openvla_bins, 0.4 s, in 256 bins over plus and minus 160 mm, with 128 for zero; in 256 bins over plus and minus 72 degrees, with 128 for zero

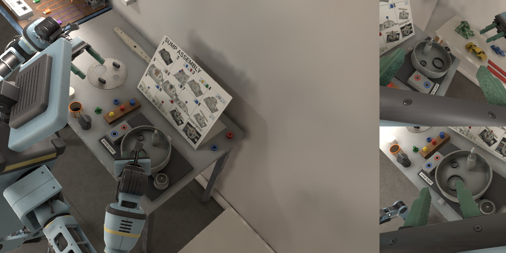R -196 96 1281, -16 -32 93, 99 -4 15, 38. L -362 -217 1390, 75 66 10, -40 56 -72, 110. Base. Camera 2271, 12 -52 -84

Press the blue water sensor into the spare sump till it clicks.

128 128 128 128 128 128 89 142 148 153 143 109 117 162 128 128 128
